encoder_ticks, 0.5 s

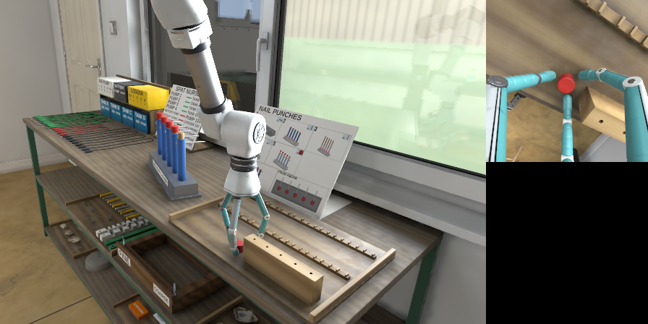R joints 67 113 -135 86 118 -27 104, -64 -767 24, 0 0 -100, -89 -46 0, 41, tips 0 -27 200, 23 14 199, -23 14 199. Torso joints 490. Base. Camera -775 -554 509, 90 -27 -34, -27 -96 4
2811,3331,513,3021,3394,1741,3235,41,0,-27,200,23,14,199,-23,14,199,490,0,0,2048

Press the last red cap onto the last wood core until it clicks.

2805,3329,517,3026,3391,1744,3241,38,0,-24,200,22,13,199,-22,13,199,490,0,0,2048
